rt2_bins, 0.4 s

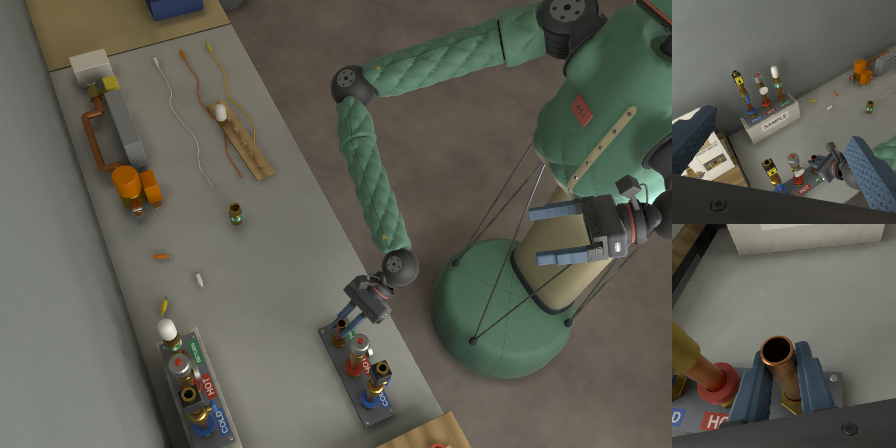R 804 90 103, 81 20 -55, 25 -97 1, 21. L 567 260 660, 82 -42 -38, -55 -75 -37, 110. Base. Camera 1135 555 1523, -27 -44 -86, -90 43 6

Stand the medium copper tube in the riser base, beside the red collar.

0 128 128 115 128 128 128 254 128 128 128 128 128 128 0 128 128 128
